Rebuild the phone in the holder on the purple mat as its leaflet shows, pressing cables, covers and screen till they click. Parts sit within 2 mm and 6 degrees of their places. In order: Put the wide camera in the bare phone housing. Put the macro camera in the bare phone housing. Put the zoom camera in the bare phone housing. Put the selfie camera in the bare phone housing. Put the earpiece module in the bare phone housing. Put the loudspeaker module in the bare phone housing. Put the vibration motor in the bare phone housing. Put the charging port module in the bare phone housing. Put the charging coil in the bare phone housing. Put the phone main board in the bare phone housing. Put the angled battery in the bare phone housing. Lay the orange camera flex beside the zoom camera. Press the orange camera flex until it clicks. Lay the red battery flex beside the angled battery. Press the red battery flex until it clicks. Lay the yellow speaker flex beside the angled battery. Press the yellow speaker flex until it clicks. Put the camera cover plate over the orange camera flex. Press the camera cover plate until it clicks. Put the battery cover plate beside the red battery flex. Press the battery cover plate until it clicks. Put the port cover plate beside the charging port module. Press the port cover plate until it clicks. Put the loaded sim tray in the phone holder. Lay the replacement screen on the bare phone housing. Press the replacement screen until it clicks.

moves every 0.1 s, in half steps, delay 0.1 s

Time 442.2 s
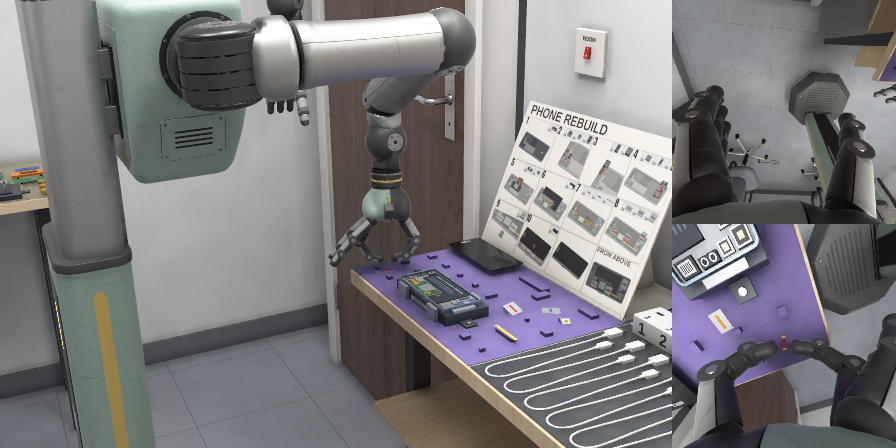C520 R521652622498599487400497494013t500484629i523602629m500514630r477602629e541542571 L476593699500600500539500408126t500576645i523426647m500426647r477426647e408511723

R498526496
R497518497503498500500
R499510499
hold
Rt500500501
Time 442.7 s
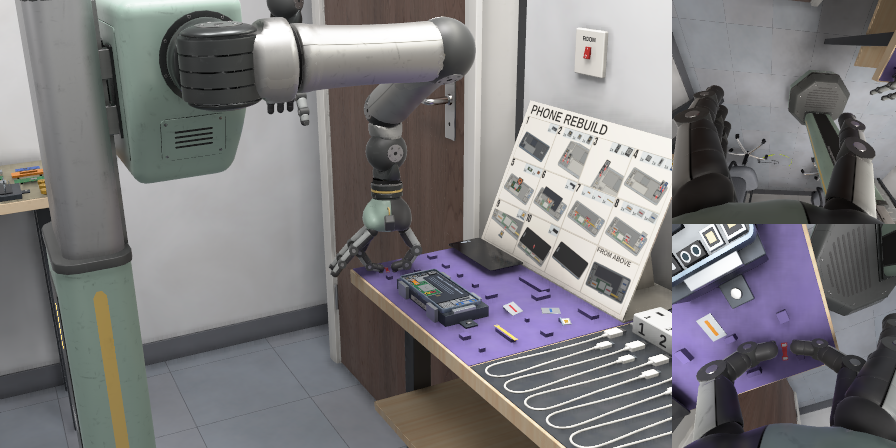C520 R521657622498599488400497493012t500484628i523602629m500514630r477602629e541545571 L476593699500600500539500408126t500576645i523426647m500426647r477426647e408511723

Ri500500501m500497499r500500501
Rt500503499i500497503m500494497r500496503
Ri500494505m500493497r500494505
Ri500494505m500496499r500494505
R494494497i500494505m500499501r500494505
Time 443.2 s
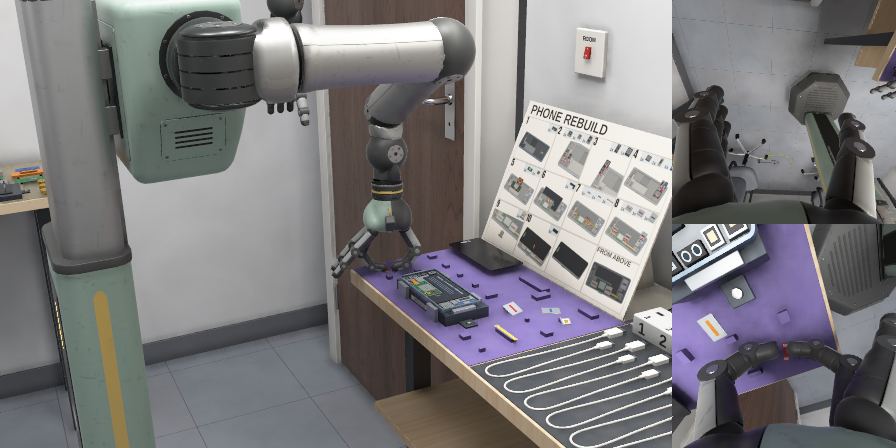C520 R521657622498599488400497493006t500486627i523600632m500509628r477599632e541545571 L476593699500600500539500408126t500576645i523426647m500426647r477426647e408511723

R494488497t500501501i500494505m500501501r500494505
R499484499t500501501i500493505r500493505
R500482497i500498502m500500501r500496502
R500480497t500502501i500510492m500499502r500511491
R500482497t500504501m500497502r500513490
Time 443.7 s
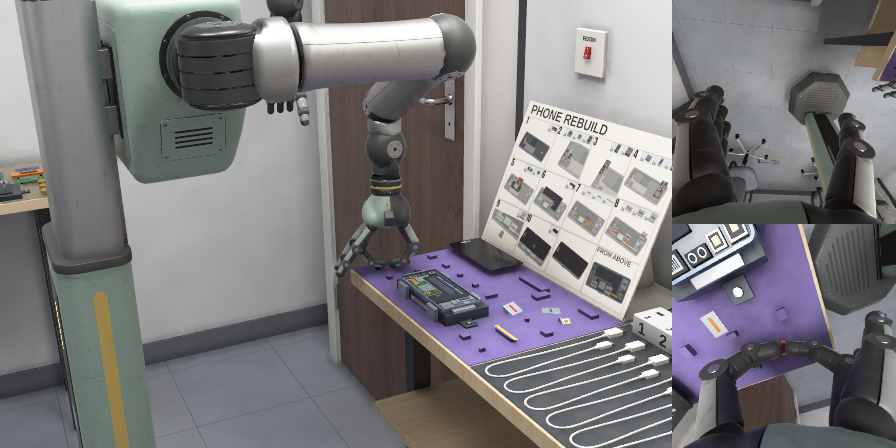C520 R521654622498599488400497493004t500487628i523591638m500509629r477590639e541544571 L475593699500600500539500408126t500576645i523426647m500426647r477426647e408511723

R500488497t500504501i500508493m500496501
Rt500504500m500496500
Rt500499500m500499500
R499500499t500501499i500501499m500497498r500498502
Ri500500499r500495504
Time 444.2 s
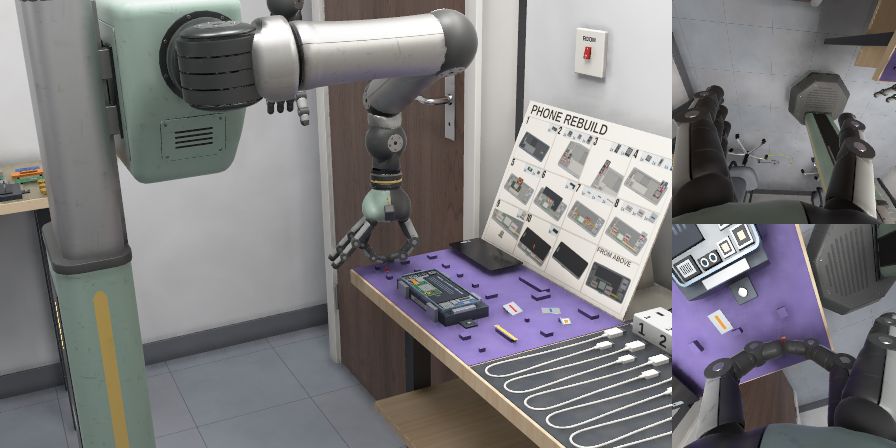C520 R521652622498599488400497493000t500490629i523600632m500506631r477603629e541542570 L476593699500600500539500408126t500576645i523426647m500426647r477426647e408511723

Ri500501499
R500498497t500500499i500503498m500500499r500498501
Rt500497500m500504500r500503498
Rt500494500i500504496m500508500r500505496
Ri500503497
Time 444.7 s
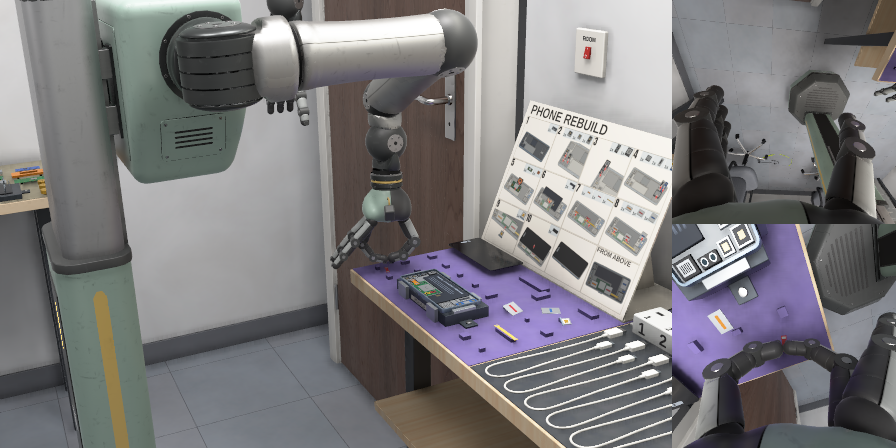C520 R521652622498599488400497493001t500489629i523600631m500508630r477600631e541542570 L476593699500600500539500408126t500576645i523426647m500426647r477426647e408511723

hold
hold
Rm500501500
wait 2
R499512499
R499524499
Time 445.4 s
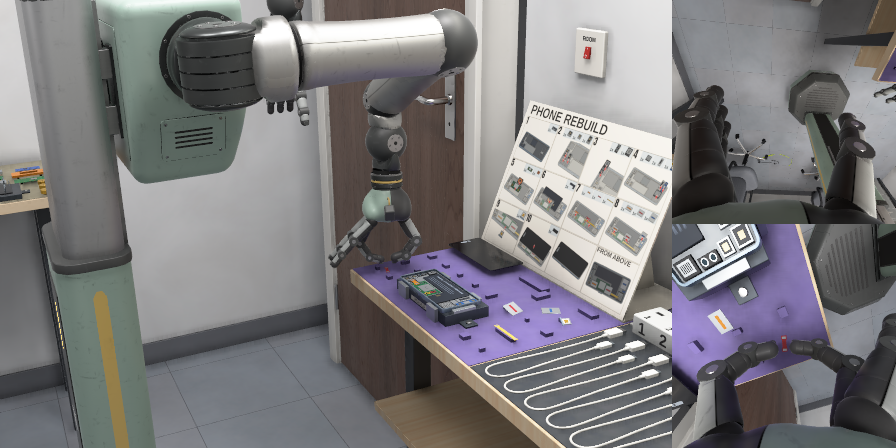C520 R521652622498599488400497493011t500485629i523602629m500514630r477603629e541542570 L476593699500600500539500408126t500576645i523426647m500426647r477426647e408511723

R497524497
R499516499500502500500
R499508499
hold
Rt500499501
hold
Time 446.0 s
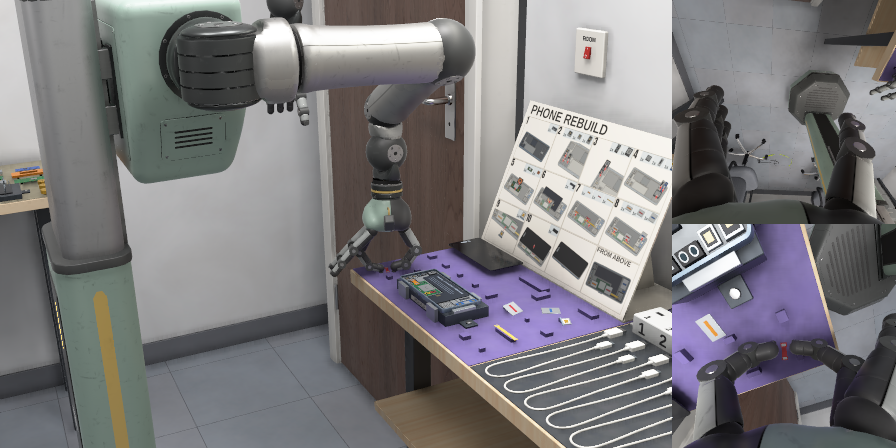C520 R521657622498599488400497494011t500485628i523602629m500514630r477603629e541546571 L476593699500600500539500408126t500576645i523426647m500426647r477426647e408511723

Rt500501501m500499500
Rt500504501m500496500
hold
R496502499t500504501m500496501
Rt500503501m500496501
Rt500503501m500495501
Rt500503500m500495500
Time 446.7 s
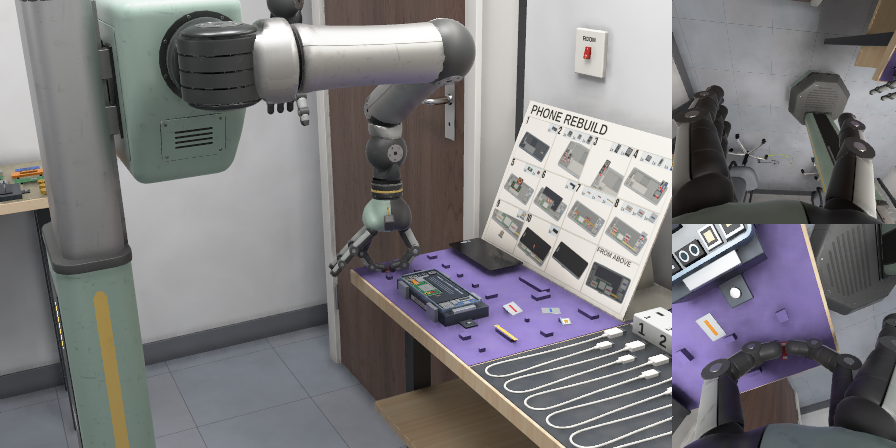C520 R521657622498599488400497494002t500489628i523602629m500508630r477603629e541546571 L475593699500600500539500408126t500576645i523426647m500426647r477426647e408511723

Rt500499500m500499499
Rt500500499i500497502r500497502
R500498497i500496504m500499499r500496503
R499490499r500496503
R499484499i500496503r500497503
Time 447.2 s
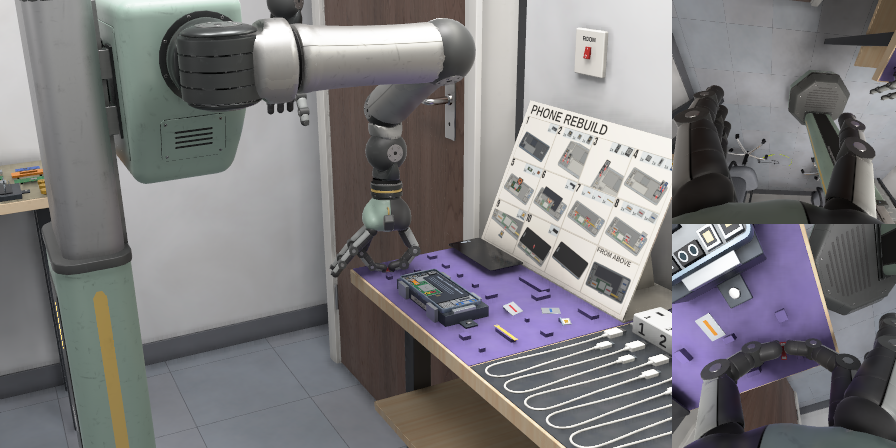C520 R521656622497599488400497494002t500489628i523600631m500508630r477599632e541546571 L476593699500600500539500408126t500576645i523426647m500426647r477426647e408511723

R497482497i500499501
R498482496i500499500
R500482497i500499501
R501488499
R500494497r500500499
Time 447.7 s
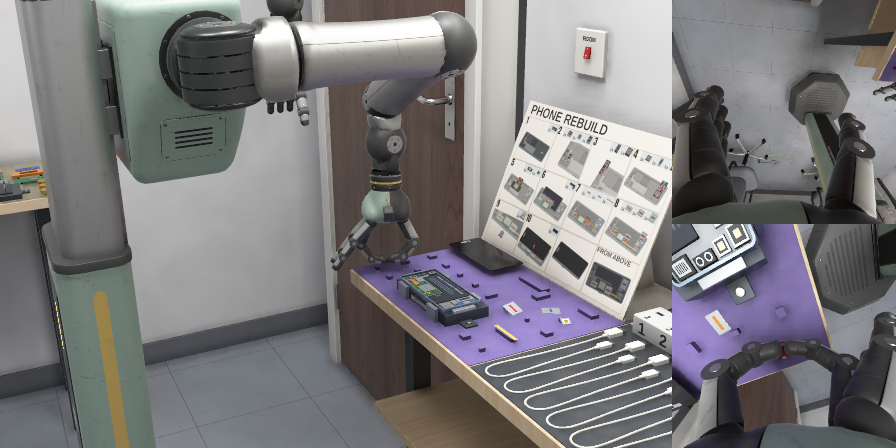C520 R521652622498599488400497494002t500489628i523597634m500508630r477597634e541543571 L475593699500600500539500408126t500576645i523426647m500426647r477426647e408511723

hold
Ri500501499r500499500
R498496496500498500500
R505488483500496500500r500500501
R513480466500494500500i500499500
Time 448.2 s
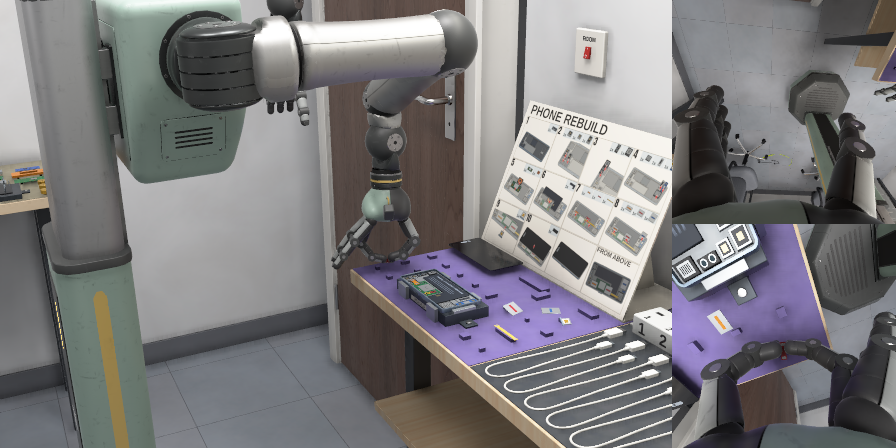C520 R521651621498599487400497493002t500489628i523597634m500508630r477596634e541543570 L476593699500600500539500408126t500576645i523426647m500426647r477426647e408511723

R524480443500488500500i500498501
R530482424500484500500i500499501r500501499
R536488413500482500500r500502498e523474423
R538492410500480500500e519472422
R536494415500480500500r500499500
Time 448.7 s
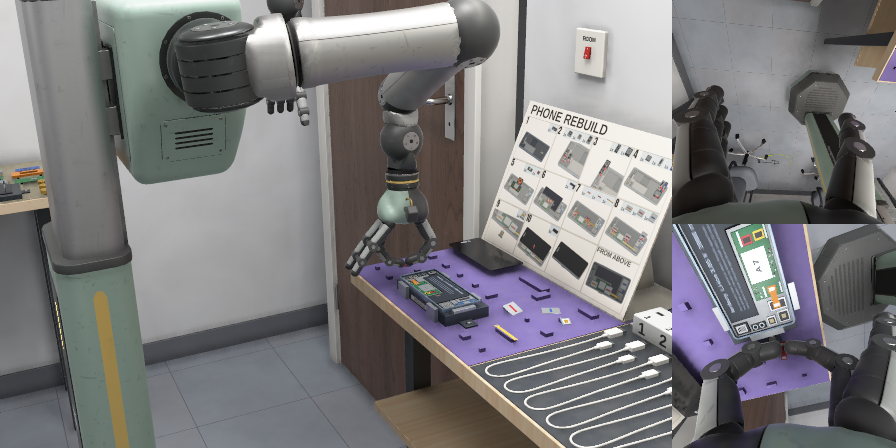C520 R529647603499599487402497479002t500489628i523597634m500508630r477598633e547537555 L476593699500600500539500408126t500576645i523426647m500426647r477426647e408511723

R533496421500482500500r500498501
R526502428500486500500
R525502438500488500500
R521502448500488500500
R517502458500490500500
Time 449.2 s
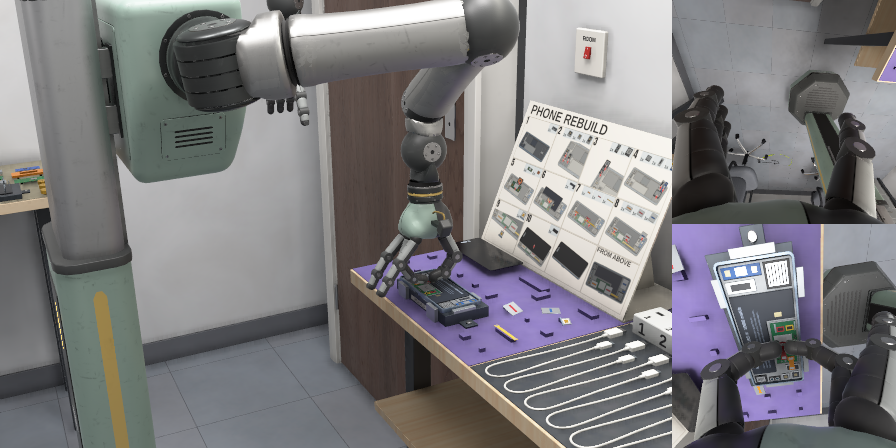C520 R537647584501599488406497465002t500489628i523596635m500508630r477596634e549533536 L476593699500600500539500408126t500576645i523426647m500426647r477426647e408511723

R510504469499494499500
R508506480499496499500
R504504490
hold
hold
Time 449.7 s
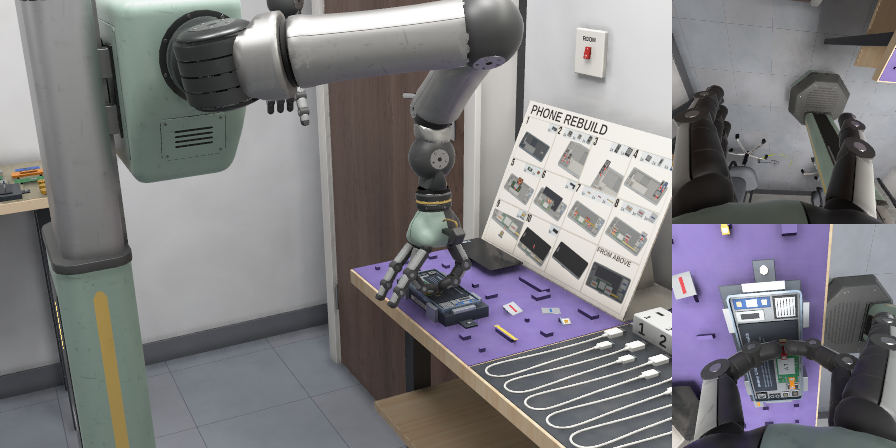C520 R540648578502599487408497461002t500489628i523596635m500508630r477596634e549533529 L476593699500600500539500408126t500576645i523426647m500426647r477426647e408511723

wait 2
R500502497
R500504497
R497506497
R497504497
R500502497
